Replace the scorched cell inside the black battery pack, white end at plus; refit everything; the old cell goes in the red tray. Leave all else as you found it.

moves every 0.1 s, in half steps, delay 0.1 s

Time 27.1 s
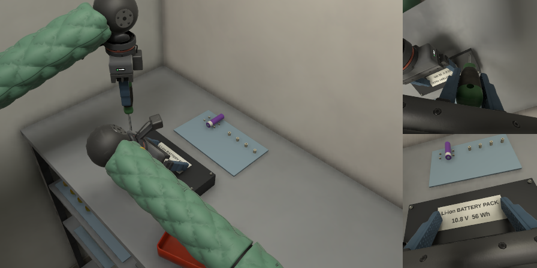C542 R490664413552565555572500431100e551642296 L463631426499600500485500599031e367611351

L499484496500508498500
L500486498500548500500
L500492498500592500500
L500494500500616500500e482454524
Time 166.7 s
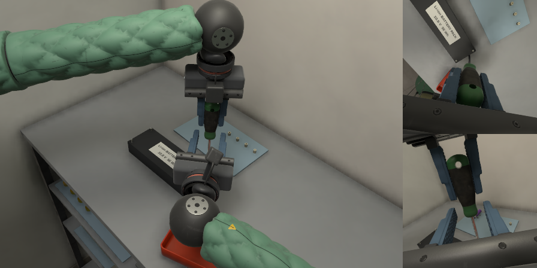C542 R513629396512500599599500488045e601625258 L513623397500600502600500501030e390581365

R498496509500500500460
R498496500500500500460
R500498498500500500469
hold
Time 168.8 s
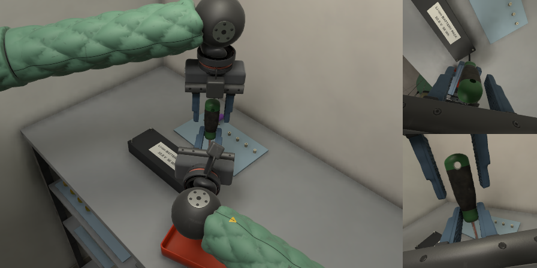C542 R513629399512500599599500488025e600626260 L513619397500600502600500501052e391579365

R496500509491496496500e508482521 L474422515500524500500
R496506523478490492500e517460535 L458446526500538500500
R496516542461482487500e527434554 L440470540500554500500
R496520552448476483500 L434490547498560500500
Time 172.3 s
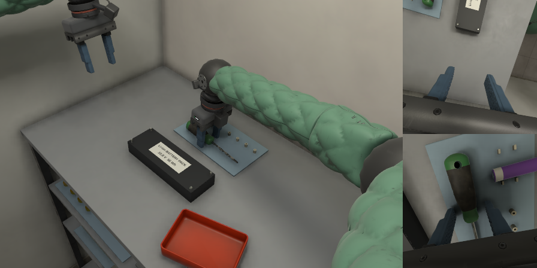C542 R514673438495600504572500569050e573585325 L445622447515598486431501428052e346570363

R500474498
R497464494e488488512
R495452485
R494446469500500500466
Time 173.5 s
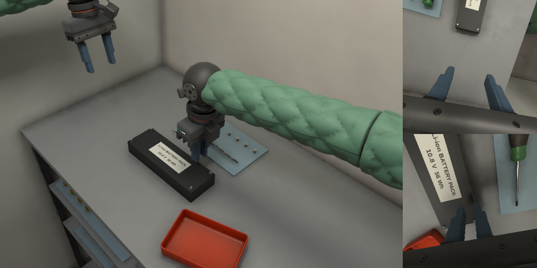C542 R507658404499600502570499572016e593577312 L445622447515598486431501428052e346570363

R482498426
R487498452
R494500477
hold
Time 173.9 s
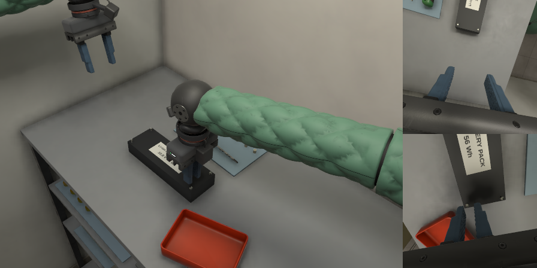C542 R503658388500600500569500572016e598578307 L445622447515598487431501428052e346570363

hold
hold
R499504496
R499512496
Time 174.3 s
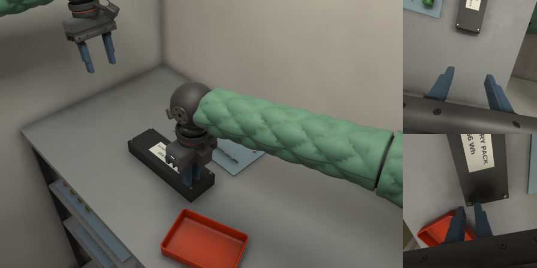C542 R503659387500600500569500572016e598579306 L445622447515598486431500428052e347570363

R499522496
R498526498
R498522498e486512511
R498512498e488506510
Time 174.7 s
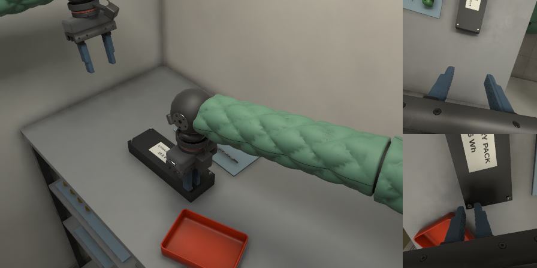C542 R503663387500600500569500572016e597581306 L445622447515598487431501428052e346570363

hold
R498498498
R498498498500500500484
hold
hold
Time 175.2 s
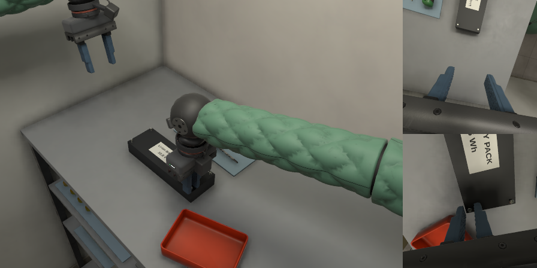C542 R503665387500600500569500572016e597581306 L445622447515598487431501428052e346570363

hold
hold
hold
hold
R500496498
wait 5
R496498499
hold
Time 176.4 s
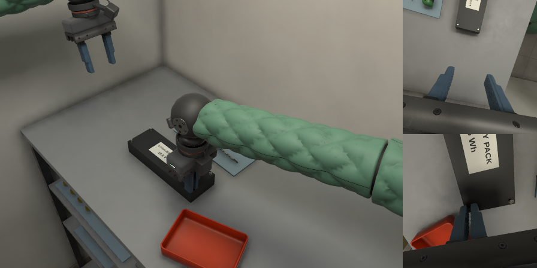C542 R503665387500600500569500572005e597581306 L445622447515598486431501428052e346570363

hold
hold
R498492498
R498486498
R498482498
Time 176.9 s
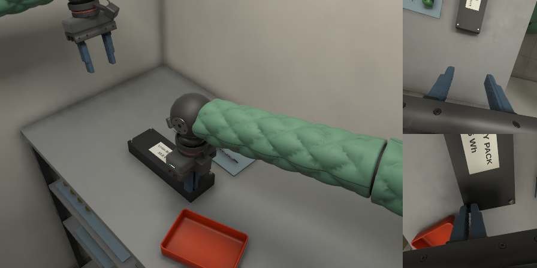C542 R503665387500600500569500572005e597581307 L445622447515598486431501428052e346570363

R500484498
R500488498
hold
hold
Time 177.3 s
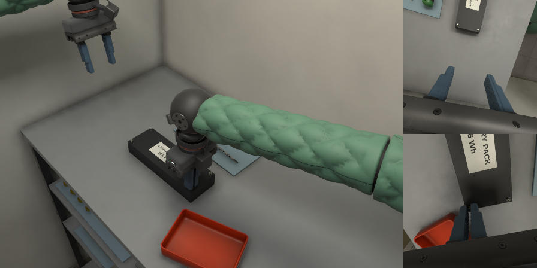C542 R503662387500600500569500572005e597580307 L445622447515598486431501428052e346570363

R497498496
hold
hold
R504490509
R511482524
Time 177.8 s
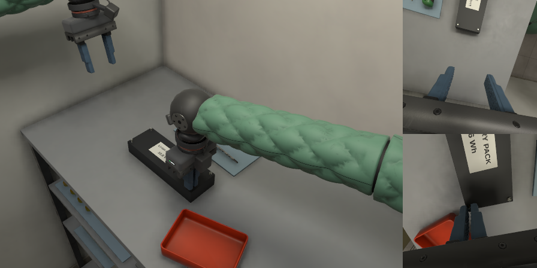C542 R503662387500600500569500572005e597580306 L445622447515598486431501428052e346570363

R522478551
R533478575
R543486596e465492539
R549494607e458494545
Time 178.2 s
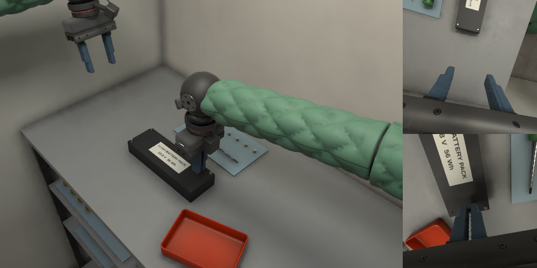C542 R508659400500600499569501572005e595578309 L445622447515598487431501428052e346570363

R552498610e449498551
R550498613
R550500611
R549506607
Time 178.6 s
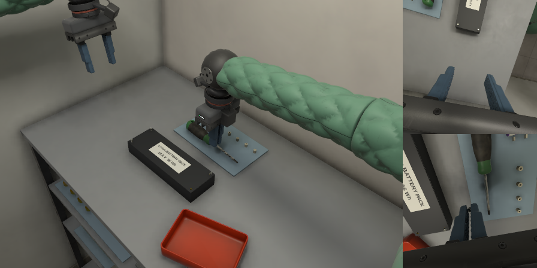C542 R519659423500600499569501572005e588576317 L445622447515598486431500428052e346570363

R545514599
R538522584e415514557
R528524560
R517518533
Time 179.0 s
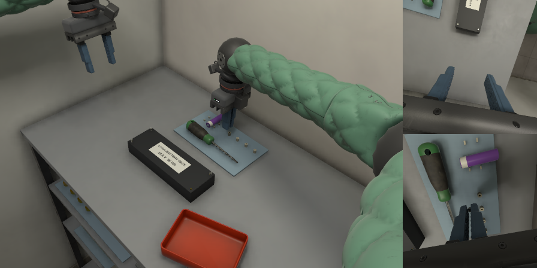C542 R528663443500600499569501572005e576578326 L445622447515598486431501428052e346570363

R507510515
hold
hold
R499496496
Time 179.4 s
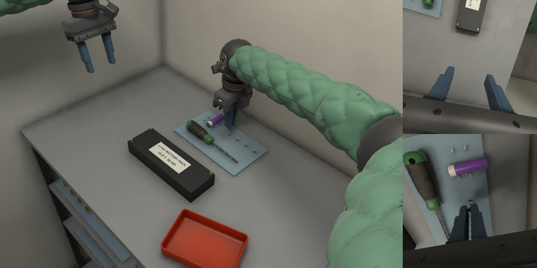C542 R529666446500600500569500572005e571579329 L445622447515598487431501428052e346570363

hold
R500500498
R500506498
R499512496
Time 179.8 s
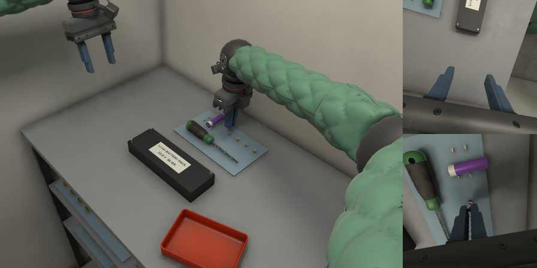C542 R529666446500600500569500572005e571579329 L445622447515598486431501428052e346570363

R501518496
R501518496
R499514496
R499508496
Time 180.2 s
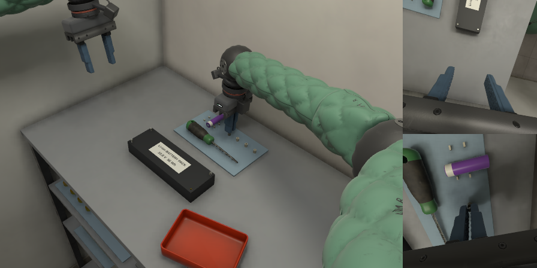C542 R530670446500600500569500572005e571581328 L445622447515598486431501428052e346570363

R500504498
hold
R498496498
hold
hold
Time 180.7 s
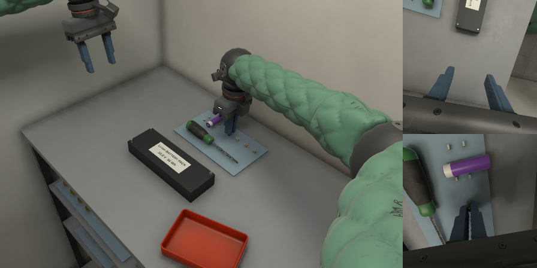C542 R530671446500600500569500572005e570582328 L445622447515598486431501428052e346570363

R498496498500500500510
R500496498500500500509
hold
hold
R497494496
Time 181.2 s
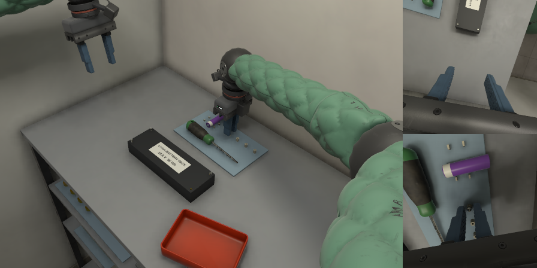C542 R530671446500600499569500572014e570582328 L445622447515598486431501428052e346570363

R497490496
R500482498
R499470496
R496460491
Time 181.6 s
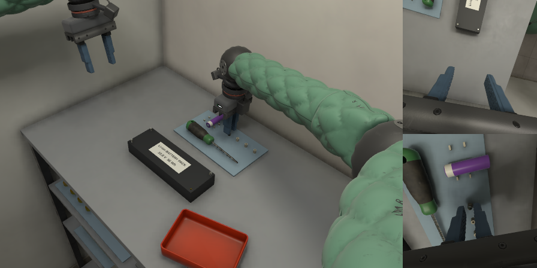C542 R530669446500600500569500572014e570581328 L445622447515598486431501428052e346570363

R490454471e506486499
R484452448e526484485
R474458417e543490471
R466472395e549502460
